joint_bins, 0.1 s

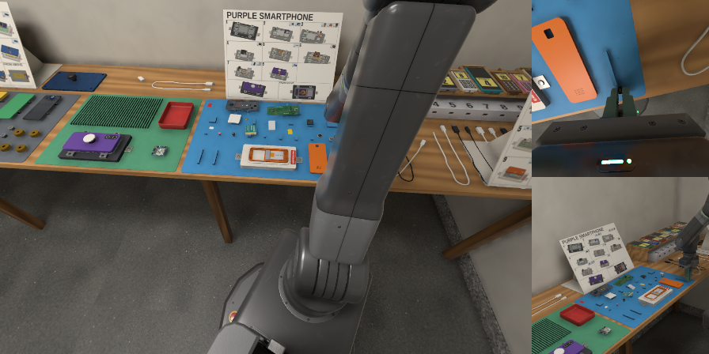R joints -20 25 116 0 39 4, 388 49 23, 0 0 -100, 26 -97 0, 7. Torso joints 368. Base. Camera -105 37 598, 51 29 -81, 50 -87 0

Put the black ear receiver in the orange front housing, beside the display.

122 123 126 128 134 131 18 128 128 128 128
